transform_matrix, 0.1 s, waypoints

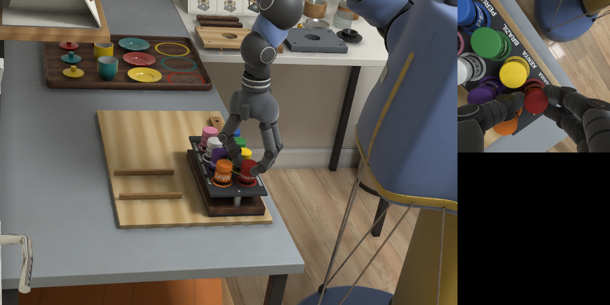R 507 258 118, -6 4 -100, -87 49 7, 24, tips 0 -23 175, 15 23 177, -15 23 177. Base. Camera 727 1701 960, -10 -86 -49, -99 4 13
matrix: -0.496 -0.866 -0.061 0.507 -0.868 0.494 0.043 0.258 -0.007 0.075 -0.997 0.118; gripper: 0.024; thumb: 0.000 -0.023 0.175; index: 0.015 0.023 0.177; middle: -0.015 0.023 0.177
base: 0.000 0.000 0.000

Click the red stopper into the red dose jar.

matrix: -0.495 -0.867 -0.060 0.507 -0.869 0.494 0.038 0.257 -0.003 0.071 -0.997 0.114; gripper: 0.009; thumb: 0.000 -0.021 0.174; index: 0.015 0.019 0.177; middle: -0.015 0.020 0.177
base: 0.000 0.000 -0.001
